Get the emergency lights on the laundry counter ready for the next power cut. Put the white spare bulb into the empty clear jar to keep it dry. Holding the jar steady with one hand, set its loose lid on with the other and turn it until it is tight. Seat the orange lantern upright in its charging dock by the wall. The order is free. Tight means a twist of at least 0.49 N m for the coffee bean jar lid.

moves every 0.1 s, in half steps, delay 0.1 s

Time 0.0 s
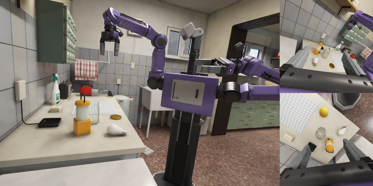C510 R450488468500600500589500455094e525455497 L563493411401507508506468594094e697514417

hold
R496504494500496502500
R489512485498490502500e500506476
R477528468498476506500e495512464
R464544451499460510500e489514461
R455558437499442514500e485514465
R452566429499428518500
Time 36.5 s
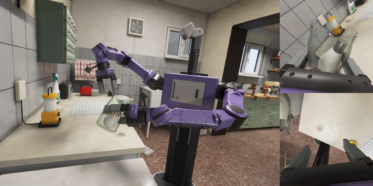C510 R458542440522597504421516559093e466489520 L470555394404516525529569566089e605546398

R477582618499508514500e470698613 L510526553547488482500
R491582617499508516500e496726601 L505526562547490484500
R499580618499508518500e529712592 L501526568547490484500
R511578621499508518500e559668596 L496526579547490486500
R520574625499510516500e582616606 L492524583547488486500
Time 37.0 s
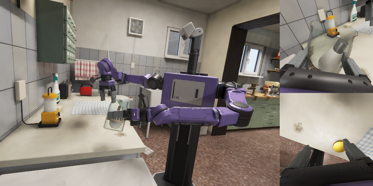C510 R454560466512599501422508563093e462530544 L472561407405521523529537588089e608541396

R527566618501510514500e590572605 L488524583543488487500
R530558606501508512500e594546595 L488522575537490489500
R524544578503506510500e576524572 L488518559529492492500
R518530553e556514548 L493512539520496494500
R510514527502502504500e530506524 L496504520510498497500
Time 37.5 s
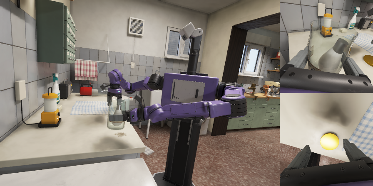C510 R459575489502600499426502567093e481549565 L470566424405523522524505597089e602533397

Re513502511 L499500508504500500500
L500498502
hold
hold
hold
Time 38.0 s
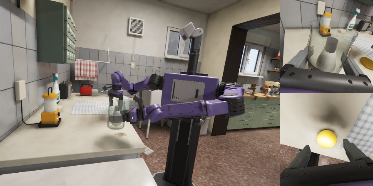C510 R460577493500600500427500568093e485550568 L469567426405523522523500597089e601532398

hold
hold
L502496502
hold
hold
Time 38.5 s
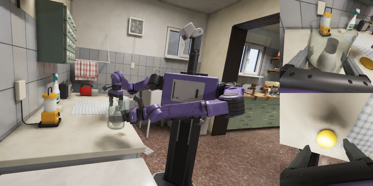C510 R460577493500600500427500568093e485550568 L469567426405523522523500597089e601532398

L500498500
hold
hold
R502506502
R502512502
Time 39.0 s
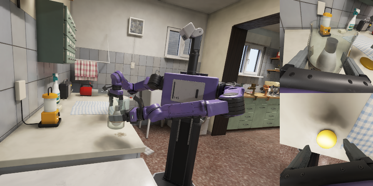C510 R460577493500600500427500568093e485550568 L469567426405523522523500597089e601532398

R504524504
R506532506e519516507
R509544507e525518510
R509552507e529522510
R509554507e529520510
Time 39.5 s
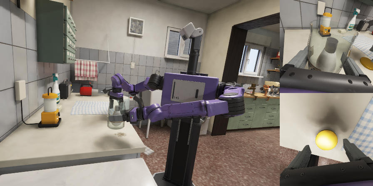C510 R461582494500600500427500568093e488553569 L469567426405523522523500597089e601532398

R506552506e525514510
R504544504
R502536502
R500524500
R500516500
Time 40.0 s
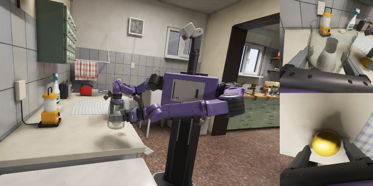C510 R462593495500600500427500568093e493556570 L469567426405523522523500597089e601532398

R500508500
hold
hold
hold
R502500500500500500476
hold
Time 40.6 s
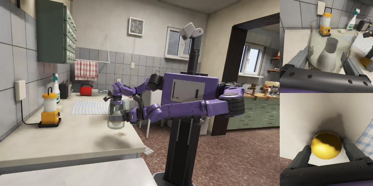C510 R462595495500600500427500568093e494558570 L469567426405523522523500597089e601532398

hold
hold
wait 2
R500488500
R500474500500498500500
R502448498500496500500
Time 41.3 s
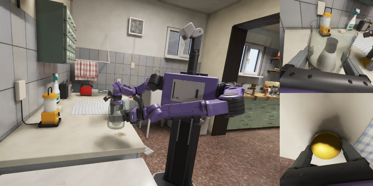C510 R462594495500600500427500568081e494558570 L469567426405523522523500597089e601532398

R503424492500492500500
R507400481500486500500 L502498500
R512384473500478500500
R515376463500468500500
R519374454502460500500
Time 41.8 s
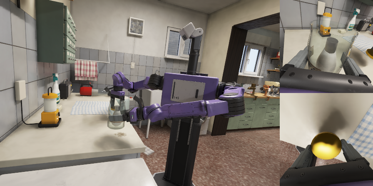C510 R463575491500600500420500560081e485547569 L469567426405523522523500597089e601532398

R520374444502452500500
R521378438500446498500
R525384428500436498500
R526392420500428498500
R529410408500416500500
